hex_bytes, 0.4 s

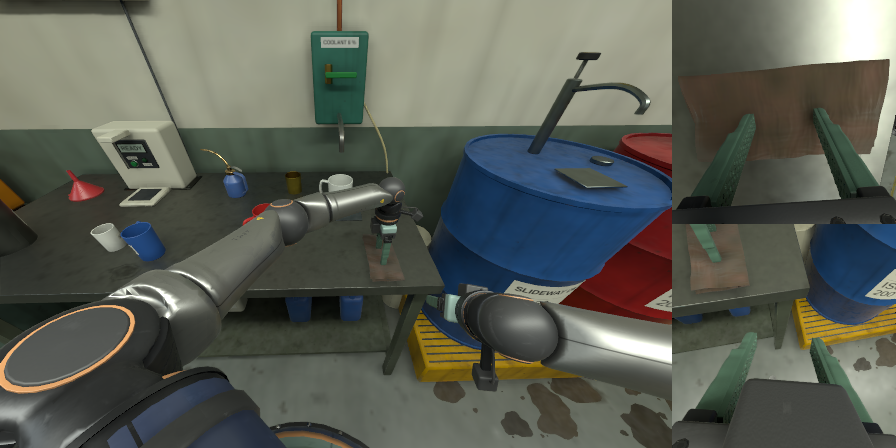R 232 424 256, 15 79 60, 97 0 -24, 54. L 143 522 491, 2 100 0, 7 0 -100, 59. Camera 1396, 0 63 77, 100 0 0

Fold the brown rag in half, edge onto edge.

7FB7FA7FF80080080052080180F7F77FE7F77FC53D
